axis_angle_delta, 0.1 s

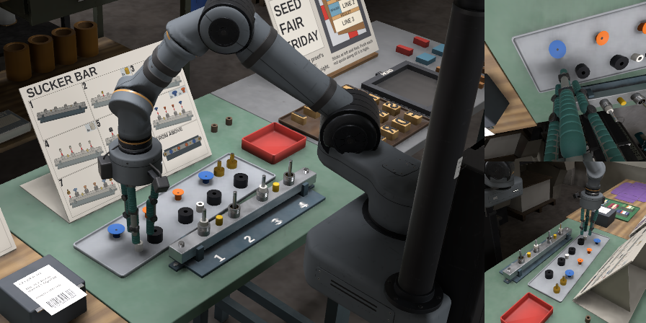R 531 205 53, -1 -1 -100, 54 -84 0, 30. Camera -469 1064 1046, 55 -64 -53, -74 -67 5

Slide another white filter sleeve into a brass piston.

position: 0.0 0.0 -1.1; rotation: 0.62 -0.76 0.20 0.7
